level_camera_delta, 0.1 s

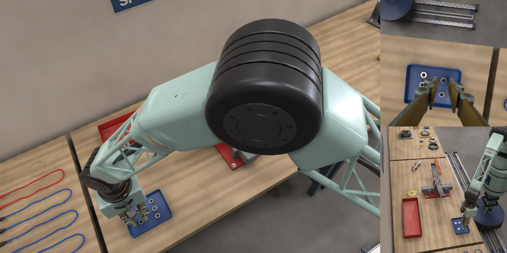R -261 897 313, 0 100 0, -89 0 -45, 28. Base. Camera 960, -7 79 61, 100 9 0

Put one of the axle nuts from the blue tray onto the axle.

R500524501500502500500 B500500500
